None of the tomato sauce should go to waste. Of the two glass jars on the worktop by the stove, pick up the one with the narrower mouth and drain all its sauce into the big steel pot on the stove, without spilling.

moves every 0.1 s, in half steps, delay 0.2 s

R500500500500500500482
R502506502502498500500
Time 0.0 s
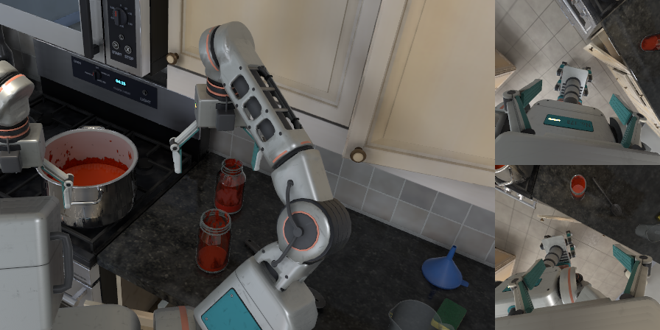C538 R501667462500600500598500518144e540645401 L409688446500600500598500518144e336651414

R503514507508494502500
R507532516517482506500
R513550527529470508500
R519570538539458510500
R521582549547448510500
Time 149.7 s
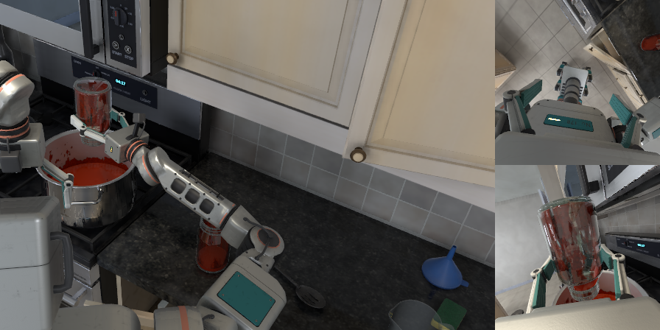C538 R414705559425491566566507575095e531734472 L409688446500600500598500518144e336651414

hold
hold
hold
hold
hold
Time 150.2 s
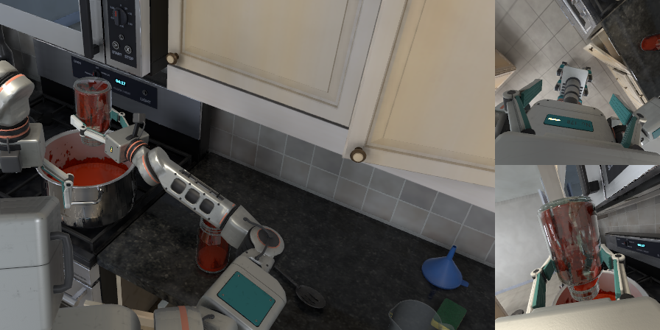C538 R414705559425491566566507575095e531734472 L409688446500600500598500518144e336651414

hold
hold
hold
hold
hold
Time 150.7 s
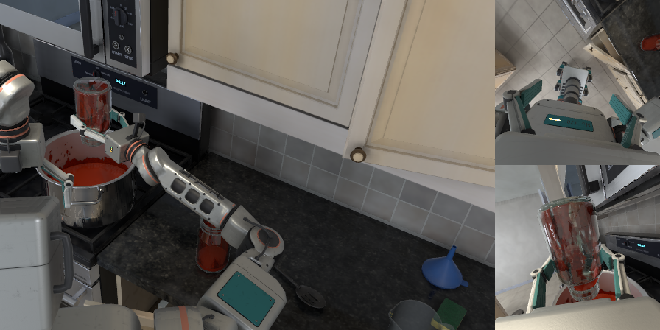C538 R414705559425491566566507575095e531734472 L409688446500600500598500518144e336651414

hold
hold
hold
hold
hold
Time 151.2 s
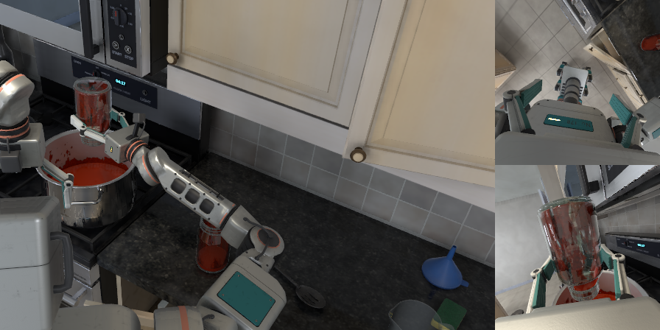C538 R414705559425491566566507575095e531734472 L409688446500600500598500518144e336651414

hold
hold
hold
hold
hold
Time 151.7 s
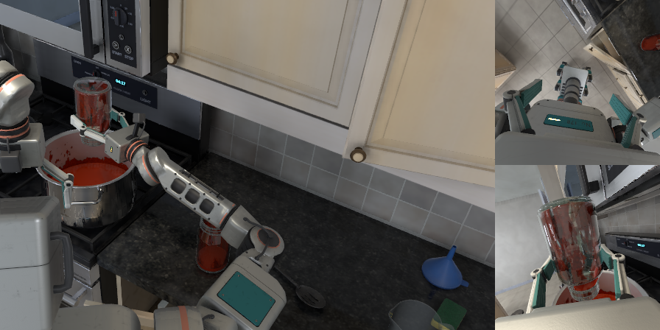C538 R414705559425491566566507575095e531734472 L409688446500600500598500518144e336651414

hold
hold
hold
hold
hold
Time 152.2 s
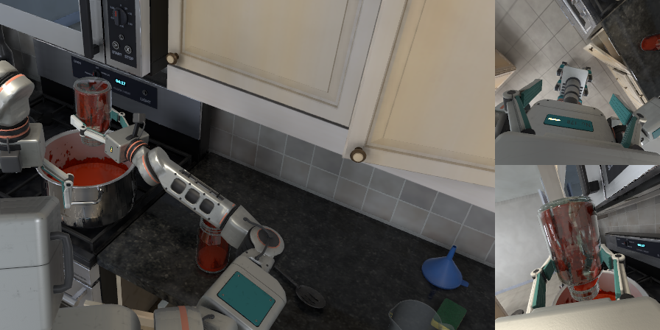C538 R414705559425491566566507575095e531734472 L409688446500600500598500518144e336651414

hold
hold
hold
hold
hold
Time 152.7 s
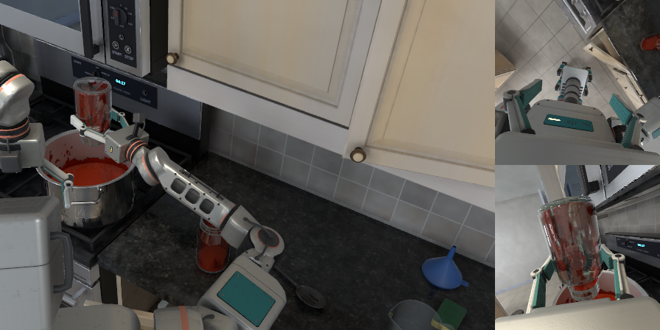C538 R414705559425491566566507575095e531734472 L409688446500600500598500518144e336651414

hold
hold
hold
hold
hold
